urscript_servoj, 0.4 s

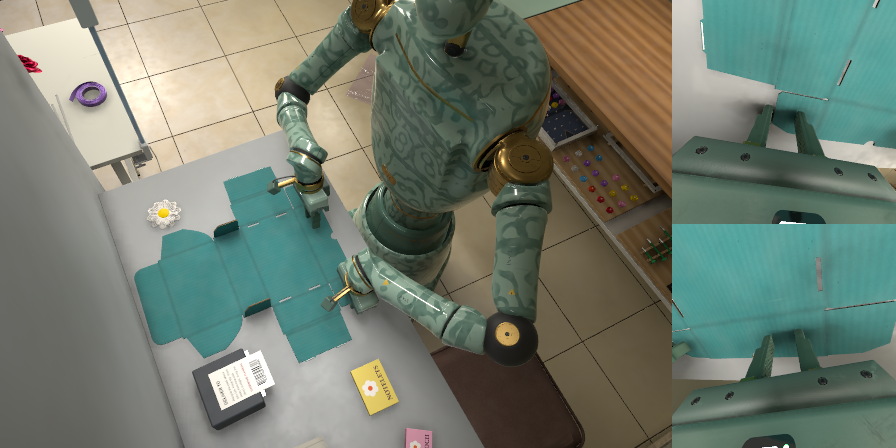R joints 43 18 -59 117 88 -125 123, 365 -13 19, 3 23 -97, -10 -97 -23, 30. L joints 87 54 -105 121 95 -80 87, 387 210 14, -1 -9 -100, -11 -99 9, 32. Torso joints 290. Base. Camera 688 478 1117, -30 -36 -88, -85 51 8
servoj([0.7454, 0.3168, -1.0328, 2.0337, 1.5428, -2.1890, 2.1433]) # right
rq_move(186) # right
servoj([1.5116, 0.9430, -1.8352, 2.1177, 1.6533, -1.3992, 1.5264]) # left
rq_move(181) # left
set_torso([0.290])
set_base([0.000, 0.000, 0.0000])

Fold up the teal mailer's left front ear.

servoj([0.7290, 0.3178, -1.0261, 2.0265, 1.5226, -2.1714, 2.1177]) # right
rq_move(185) # right
servoj([1.5334, 0.9319, -1.8230, 2.1371, 1.6838, -1.4089, 1.5487]) # left
rq_move(184) # left
set_torso([0.289])
set_base([0.000, 0.000, -0.0005])
